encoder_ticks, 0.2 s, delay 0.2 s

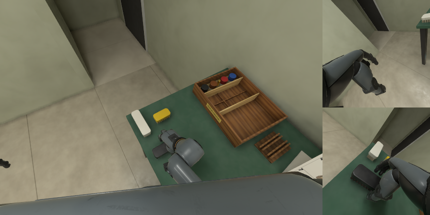R joints -29 13 -42 116 -16 -49 13, 337 -58 45, 0 0 -100, 91 41 0, 67, tips 17 5 124, 27 88 125, 6 89 125, -13 40 67. L joints -52 20 40 137 59 -64 -20, 231 508 208, 0 1 -100, -100 -8 0, 46, tips 16 -4 123, 27 -88 125, 6 -44 75, -13 -40 66. Torso joints 804. Base. Head -6 58. Camera 118 -6 744, 52 -5 -85, -10 -100 0
1713,2195,1575,3367,1867,1488,2198,67,17,5,124,27,88,125,6,89,125,-13,40,67,1453,2278,2501,3604,2722,1323,1825,46,16,-4,123,27,-88,125,6,-44,75,-13,-40,66,804,0,0,2048,1983,2711

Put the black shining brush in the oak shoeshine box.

1713,2195,1575,3367,1866,1488,2198,55,17,10,124,27,81,125,6,81,125,-13,40,67,1453,2278,2501,3604,2722,1323,1825,45,16,-4,123,27,-88,125,6,-44,74,-13,-40,66,804,0,0,2048,1985,2711
